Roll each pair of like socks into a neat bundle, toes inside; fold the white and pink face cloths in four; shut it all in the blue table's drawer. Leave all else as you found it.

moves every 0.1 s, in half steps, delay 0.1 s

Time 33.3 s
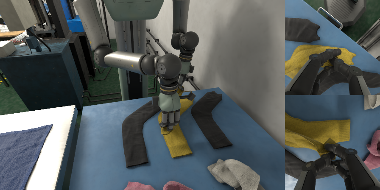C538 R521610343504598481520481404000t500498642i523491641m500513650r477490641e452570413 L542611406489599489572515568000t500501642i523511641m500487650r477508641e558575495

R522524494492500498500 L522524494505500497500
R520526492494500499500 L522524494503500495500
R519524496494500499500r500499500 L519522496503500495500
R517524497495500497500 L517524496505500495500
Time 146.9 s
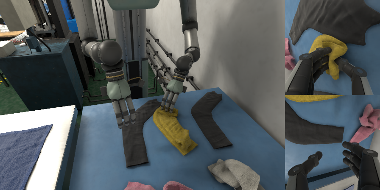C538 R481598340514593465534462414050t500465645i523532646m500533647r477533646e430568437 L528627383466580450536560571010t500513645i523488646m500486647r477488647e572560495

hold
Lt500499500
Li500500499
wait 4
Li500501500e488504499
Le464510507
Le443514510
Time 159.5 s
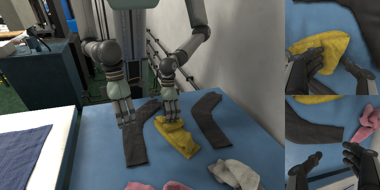C538 R481598340514593465534462414050t500465645i523532646m500533647r477533646e430568437 L526626367503589455474544586040t500528644i523472647m500471647r477472647e580560463

L503504497494500499500t500490500i500511500m500511500r500511499
L501504496492500498500t500489500i500512500m500512500r500512500
L501504496492500500500t500495500i500506500m500505500r500506500
L503502497490500500500t500495500i500505500m500505500r500506500
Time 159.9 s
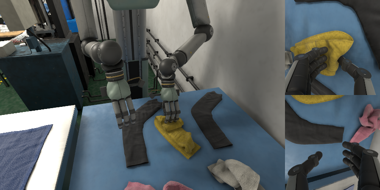C538 R481598340514593465534462414050t500465645i523532646m500533647r477533646e430568437 L526627366503587451474548584019t500518645i523483647m500482647r477482647e583559461

L500502498490500500500t500496499i500503499m500503499r500504499
L500502498488500499500t500487495i500508497m500508497r500508497
L500502498486500499500t500480491i500512496m500512496r500512496
L500504498484500499500t500483492i500509497m500510497r500510496
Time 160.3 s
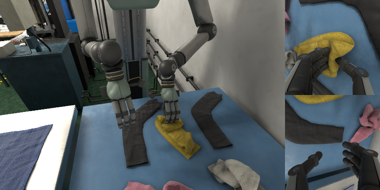C538 R481598340514593465534462414050t500465645i523532646m500533647r477533646e430568437 L527627365503583444474555579009t500512643i523488646m500486646r477487646e587556459

L500504498484500499500t500489495i500506498m500508497r500508497
L502502500490500498500t500492497i500504499m500508498r500506498
L502502502496500499500t500494498i500502499m500507498r500504499
L500502502t500496499i500501500m500506499
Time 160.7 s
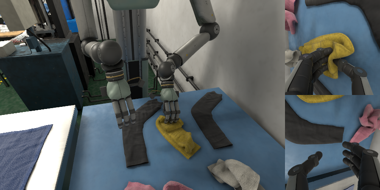C538 R481598340514593465534462414050t500465645i523532646m500533647r477533646e430568437 L527627364504577436475562574007t500510643i523491645m500485646r477489646e588556458

Lt500497499m500505499r500503500
Lt500498500i500501500r500502500
Lt500499500m500504499
Lt500500501i500500501m500503499r500502499
Lt500501500
L503498507
L505494515500502500500r500501500e516492503
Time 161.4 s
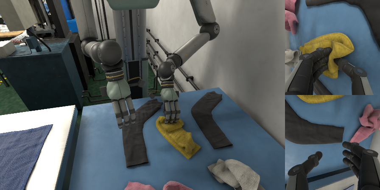C538 R481598340514593465534462414050t500465645i523532646m500533647r477533646e430568437 L527627364504577436475563574009t500512644i523489647m500486647r477488646e588555458

L505496524500506500500i500500499
L505496526500510500500t500500501m500502500
L504498529500512500500
L502498527500512500500
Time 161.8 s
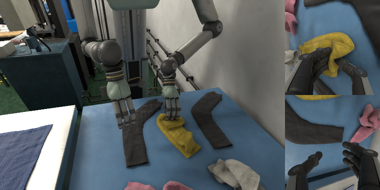C538 R481598340514593465534462414050t500465645i523532646m500533647r477533646e430568437 L529626369500577436480563575010t500514645i523489646m500486647r477487647e593553461

L504500528500512500500
L505500526500512500500
L503500525500512500500
L505498526500512500500
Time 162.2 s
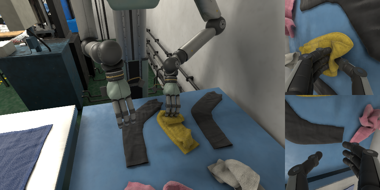C538 R481598340514593465534462414050t500465645i523532646m500533647r477533646e430568437 L530627375494577436487563577010t500514645i523489646m500486647r477487647e598550465

L505498526500512500500
L505500524500514500500i500500501
L504502519500510500500
hold
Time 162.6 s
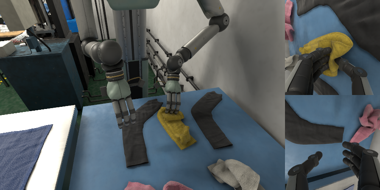C538 R481598340514593465534462414050t500465645i523532646m500533647r477533646e430568437 L531627379489577437493563578010t500514645i523488647m500486647r477487647e602547467

Li500501500
hold
hold
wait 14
Le496504507
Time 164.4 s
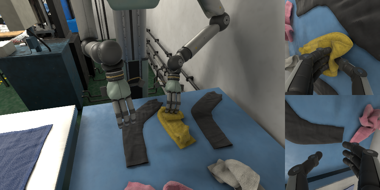C538 R481598340514593465534462414050t500465645i523532646m500533647r477533646e430568437 L531627379489577437493563578010t500514645i523489647m500486647r477487647e602547467

L498498502e484514527
Le474522544
Le469524549
Le465522548
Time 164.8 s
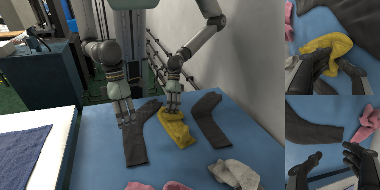C538 R481598340514593465534462414050t500465645i523532646m500533647r477533646e430568437 L531627379489577437493563578010t500514645i523489647m500486647r477487647e597550475

Le459522549
L498500500500500500500e455522548
Le454522545
Le450520544
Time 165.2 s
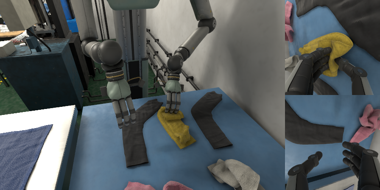C538 R481598340514593465534462414050t500465645i523532646m500533647r477533646e430568437 L531627379488577437493562578010t500514645i523489647m500486647r477487647e588555486

L498496500504500499500e450520534
L499490494515498499500e464518505
L499482487523494497500
L499478484528494496500
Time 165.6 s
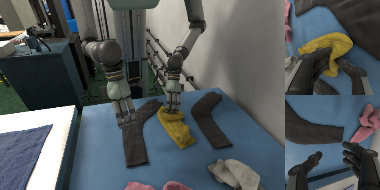C538 R481598340514593465534462414050t500465645i523532646m500533647r477533646e430568437 L531626379490581443493557582010t500514645i523489647m500486647r477488647e580559488

L499480484529494496500
L502478482529492496500r500501500
L500480482528492496500
L500484482527492498500
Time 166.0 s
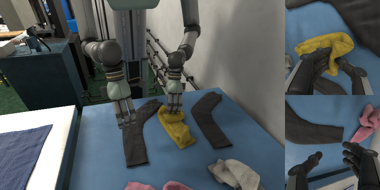C538 R481598340514593465534462414050t500465645i523532646m500533647r477533646e430568437 L531622375495592461490539592010t500514645i523489647m500487647r477488647e564565480

L499486484529490498500
L500486482529490498500
L500488480527492498500
L500490480527492498500
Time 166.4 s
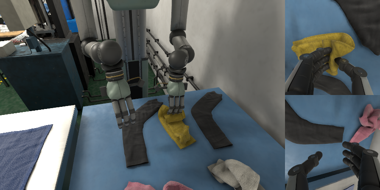C538 R480598340514593465534462414050t500465645i523532646m500533647r477533646e430568437 L531619371498598481483519597010t500514645i523489647m500487647r477489647e543568468

L502494482528492496500
L502494482529492496500
L502496482529490498500
L502498482527490500500
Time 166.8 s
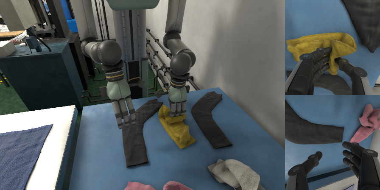C538 R481598340514593465534462414050t500465645i523532646m500533647r477533646e430568437 L532618367500600502478498597010t500514645i523489647m500487647r477489647e536566452

L502500480527490498500
L502502482527492498500
L500498502500500500500
hold
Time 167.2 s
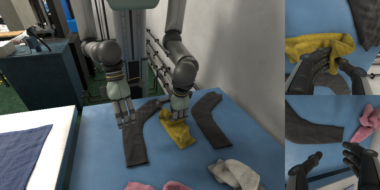C538 R480598340514593465534462414050t500465645i523532646m500533647r477533646e430568437 L532619363500598521472480594010t500514645i523489647m500487647r477489647e535563442

L501498513
hold
hold
hold
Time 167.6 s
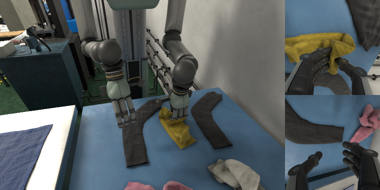C538 R480598340514593465534462414050t500465645i523532646m500533647r477533646e430568437 L532618365500599515473485595010t500514645i523489647m500487647r477489647e536564445

hold
hold
hold
hold
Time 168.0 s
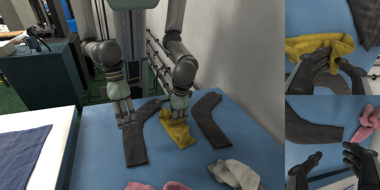C538 R481598340514593465534462414050t500465645i523532646m500533647r477533646e430568437 L532618365500599515473485595010t500514645i523489647m500487647r477489647e536564445

L499500494507498495500
L499500485515496489500
L499500484515494485500
L501500486517492485500
